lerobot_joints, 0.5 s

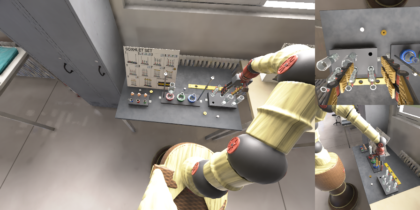R joints 15 21 29 85 1 45 -27, 612 -153 974, 0 1 -100, -19 98 1, 66. Torso joints 268. Base. Camera 36 207 1737, 40 12 -91, 29 -96 0
{"j1.pos": 15.2, "j2.pos": 20.8, "j3.pos": 29.3, "j4.pos": 85.3, "j5.pos": 1.0, "j6.pos": 44.6, "j7.pos": -27.0, "grip.pos": 50, "t1.pos": 267.9, "forward.pos": 0.0, "left.pos": 0.0, "turn_left.pos": 0.0}

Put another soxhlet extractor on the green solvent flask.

{"j1.pos": 19.6, "j2.pos": 29.8, "j3.pos": 27.5, "j4.pos": 76.6, "j5.pos": 0.4, "j6.pos": 45.8, "j7.pos": -30.5, "grip.pos": 50, "t1.pos": 267.9, "forward.pos": -0.1, "left.pos": 0.0, "turn_left.pos": 0.0}
